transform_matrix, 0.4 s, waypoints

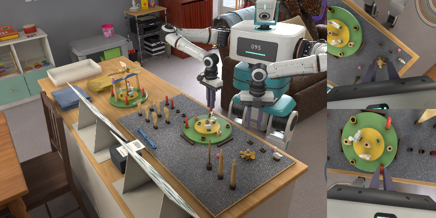R 299 -154 102, 0 1 -100, -26 -96 -1, 12. L 414 140 152, 0 0 -100, -50 87 0, 32. Base. Camera 1406 550 889, -62 -59 -52, -66 75 -7
right matrix: 0.965 -0.263 -0.001 0.299 -0.263 -0.965 0.006 -0.154 -0.003 -0.005 -1.000 0.102; gripper: 0.012
left matrix: -0.868 -0.496 0.001 0.414 -0.496 0.868 -0.001 0.140 0.000 -0.002 -1.000 0.152; gripper: 0.032
base: 0.000 0.000 0.000

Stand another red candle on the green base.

right matrix: 0.965 -0.263 -0.001 0.299 -0.263 -0.965 0.005 -0.154 -0.002 -0.005 -1.000 0.102; gripper: 0.000
left matrix: -0.560 -0.829 0.003 0.409 -0.829 0.560 0.000 0.217 -0.002 -0.003 -1.000 0.134
